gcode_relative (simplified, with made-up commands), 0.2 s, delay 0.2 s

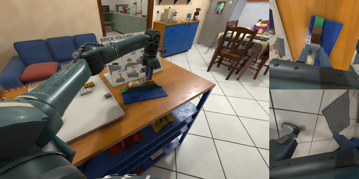R 6 -339 481, -43 0 -90, -69 -64 33, 110. L 613 248 955, 1 0 -100, -70 -72 -1, 31. Base. Head 30 39. Camera 104 43 1292, 67 39 -63, 50 -86 0

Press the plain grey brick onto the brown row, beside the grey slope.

T2 G91 G1 X0.3 Y-0.2 Z0.1 A0.0 B0.1 C-0.5 S23.9
